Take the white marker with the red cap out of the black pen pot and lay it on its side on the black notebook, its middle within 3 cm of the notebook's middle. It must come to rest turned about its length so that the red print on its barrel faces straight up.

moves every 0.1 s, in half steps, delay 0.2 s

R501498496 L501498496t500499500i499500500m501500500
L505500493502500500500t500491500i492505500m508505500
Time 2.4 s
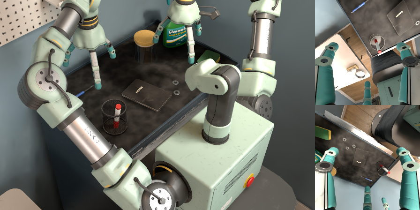C545 R522692509500600500433500426142t500418647i571541647m429541647e585656531 L456699486500600500567500574142t500582647i571459647m429459647e439660420

L514504489t500488500i490506500m510506500
L525510485505500503500t500489500i490506500m510506500
L535516478505500503500t500492500i491505500m509505500
L542520476507500504500t500494500i490506500m510506500
L544526474509500504500t500495500i490506500m510506500
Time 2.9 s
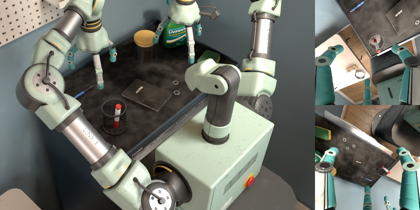C545 R522692509500600500433500426142t500418647i571541647m429541647e585656531 L459700485499600502567499574123t500569647i560465647m440465647e438660420

L545530478509500504500t500495500i490505500m510505500
L543532478509500504500t500493500i491505500m509505500
L540536481511500504500t500492500i496502500m504502500
L536538483511500506500t500492500i496502500m504502500
L533544486511500506500t500492500
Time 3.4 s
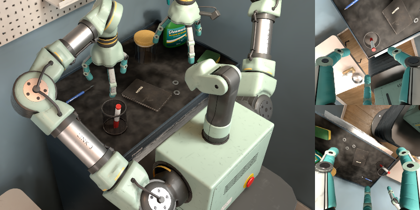C545 R522692509500600500433500426142t500418647i571541647m429541647e585656531 L468707480495600509567497574095t500560647i546473647m454473647e434664418

L529546489511500506500t500499500i493504499m507504499
L522550492511500504500t500489499i479512496m521512496
L517552495511500504500t500498500i501500500m499500500
L510550500511500504500t500498500i506497501m494497501
L506546501509500506500
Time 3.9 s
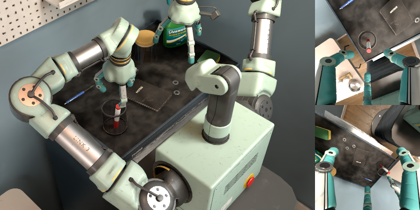C545 R522692509500600500433500426142t500418647i571541647m429541647e585656531 L475718479491598518567493574068t500549647i533480645m467480645e431670420

L502536502507500504500
L500528502505500503500
L498516502
hold
L500500498502500500500
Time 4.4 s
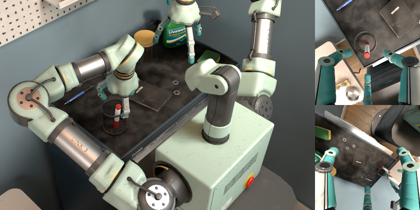C545 R522692509500600500433500426142t500418647i571541647m429541647e585656531 L475727480487596524567491573084t500549647i543475647m457475647e429676422

L501498496
hold
hold
hold
hold
L501496494
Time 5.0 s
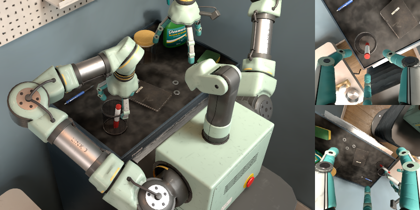C545 R522692509500600500433500426142t500418647i571541647m429541647e585656531 L475728480487596524567490573084t500549647i543475647m457475647e428676422

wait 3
L498500498t500499500i499500500m501500500
L496514501t500491500i492504500m508505500
L493530505t500488500i490506500m510506500
L493540507t500488500i490506500m510506500
L495538507t500487500i489506500m511506500
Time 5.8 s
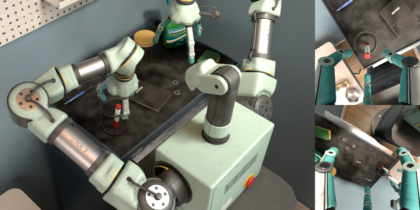C545 R522692509500600500433500426142t500418647i571541647m429541647e585656531 L475728480487596524567490573080t500547647i542476647m458476647e428677422

L497530505t500487500i489506500m511506500
L497522504t500487500i489507500m511506500e492526509
L498512500t500487500i489507500m511507500
Lt500488500i489507500m511507500
Lt500494499i490506499m510506499
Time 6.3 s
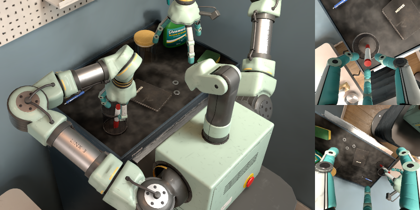C545 R522692509500600500433500426142t500418647i571541647m429541647e585656531 L474736482487596524567490573041t500527647i526485647m474485647e427682424

Lt500496499i494503499m506503499
Lt500497499i497502498m503502498
Lt500492497i493504496m507504496
Lt500490496i489506494m510506494
Lt500492497i492505496m508504496
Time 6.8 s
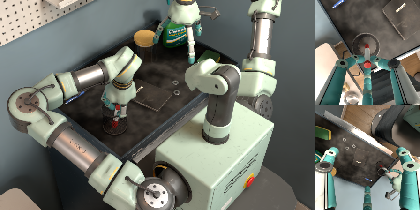C545 R522692509500600500433500426142t500418647i571541647m429541647e585656531 L474737482487596524567490573016t500516646i514492646m486492646e426683425

Lt500492496i491506495m509505495
Rt500504500i497498500m503498500 L501496496
R496498499499494504500t500512500i490494500m510494500 L503484496
R491502502497488505500i490494500m510494500 L503470495
R484504507496482511500t500510499i491495499m509495499 L504450491
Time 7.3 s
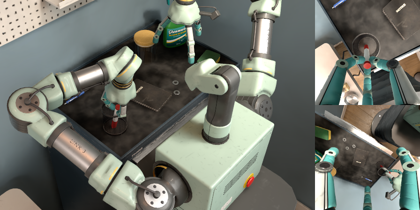C545 R522692509500600500433500426142t500419647i570540647m430540647e585656531 L474737482487596524567490573012t500513646i513492645m488493645e426683425

R478508510493474515500t500506499i491495499m509495499 L504432489500498498500
R469514514493462525500t500505500i490495500m510495500 L506414489503480495500
R460520517492452531500t500505500i489494500m511494500 L508402489506460489500
R458522516493446535500t500506500i489494500m511494500e506560540 L507404493508446481500
R458524514495446538500t500508500i490494500m510494500e506564540 L506414499507442473500
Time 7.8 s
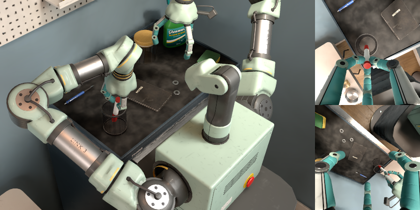C545 R518694511490599495447491416112t500434646i554531646m446531646e586660534 L474726481487596524565489575012t500513646i513492645m488493645e428676422

R459524510497450538500t500509500i496497500m504497500 L503434507507446463500
R462524505499454536500t500509500i497498500m503498500 L500450512509454455500
R467522502502458533500t500509500 L498466518507460446500
R470522498504462533500t500500501i494497500m506497500 L497476524505466442500
R472522497506464532500t500511499i481489496m519489496e520534512 L498486530502470439500
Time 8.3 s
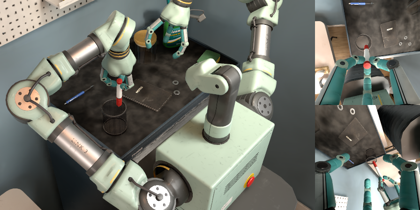C545 R508700515467593483489478403087t500446646i543525647m457525647e589673542 L476708482499596526525475593012t500513646i513492645m488493645e429672419

R474522497506466532500t500504500i495497500m505497500e523528509 L499492536500472439500
R476522495506466532500t500502500i505503501m495503501e526520503 L499498545498472438500
R477524493508468534500i511506502m489506502e526522503 L500504553494474438500
R475526491509468534500t500498500e524524505 L500512561489474441500
R476524489509470534500e520524504 L499516567486476446500
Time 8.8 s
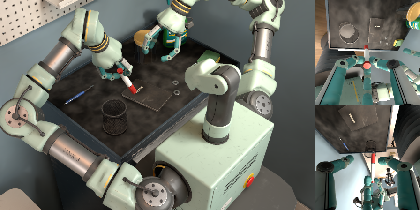C545 R501705515452584474522483404068t500454647i534520646m466520646e593681545 L477705490536588531487471595012t500513646i513492645m488493645e422689421

R480520490508474530500e515524505 L500518563486478458500
R486516489508482524500e512516502 L502514553489482471500
R494508491505490515500 L502508531493490484500
L502502511
L500498498500498498500
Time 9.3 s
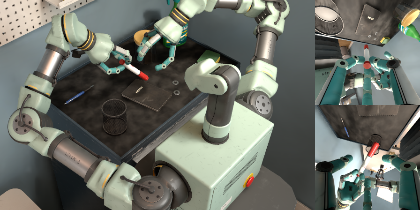C545 R495711513439572468545498411080t500452647i541524647m459524647e598685545 L477708505561572532463491592012t500513646i513492645m488493645e423704430

R499498496
hold
hold
hold
R501496496
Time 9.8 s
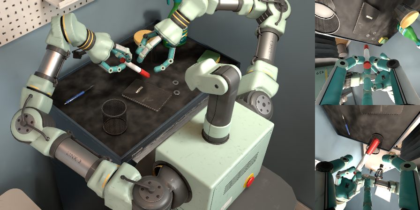C545 R495711513437571467546501411080t500452647i541524647m459524647e599686545 L478709507563571533460493591012t500513646i513492645m488493645e424705431

R501494494
hold
hold
hold
R492512490t500504500i496498500m504498500e492494500 L501498496498498500500i491505495m508504496
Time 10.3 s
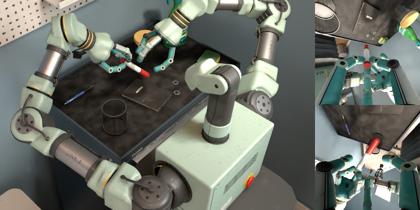C545 R495711512437571467546500411080t500452647i541524647m459524647e599686545 L478709507563571533460493591012t500513646i513492645m488493645e424705431

R482524486498500502500t500505500e487494502 L501498496496496497500
R477530483t500505500i496498500m504498500e483494503 L501498496495494497500
R478526486497500504500t500505500i495497500m504497500 L499498496495494497500t500493497i492505496m507504497
R482522486t500505500i495497500m505497500
R486516487t500505500i495497500 L501496496t500494497
R492508490t500505500i495497500m505497500
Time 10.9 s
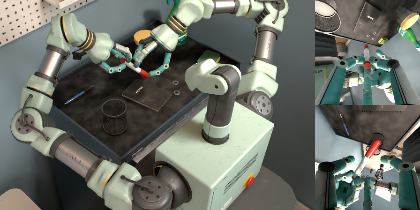C545 R491716510436570466546500411070t500457647i537522647m463522647e597685545 L477709507563571533457496590012t500513646i513492645m488492645e424705431

Rt500505500i495497500m505497500
Rt500505500i495497500m505497500
Rt500505500i495497500m505497500
Rt500505500i495497500m505497500
Rt500505500i495497500m505497500
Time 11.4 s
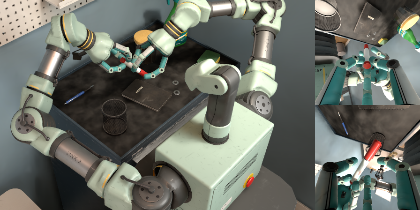C545 R489718509436569466546500411053t500465647i530517647m470517647e595685546 L477709507563571533457497590012t500513646i513492645m488492645e424705431

Rt500505500i495497500m505497500
Rt500505500i495497500m505497500
Rt500505500i495497500m505497500 Li493504496
Rt500505500i495497500m505497500
Rt500505500i495497500m505497500
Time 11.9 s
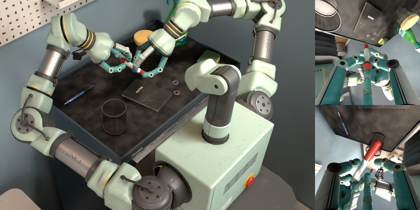C545 R490718509436569466546500411037t500473647i523513647m477513647e595685546 L477709507563571533457497590012t500513646i513492645m488492645e424705431

Rt500505500i495497500m505497500
Rt500499500i495497500m505497500
Ri495497500m505497500
Rt500499499i495497499m505497499
Ri495497499m506497499
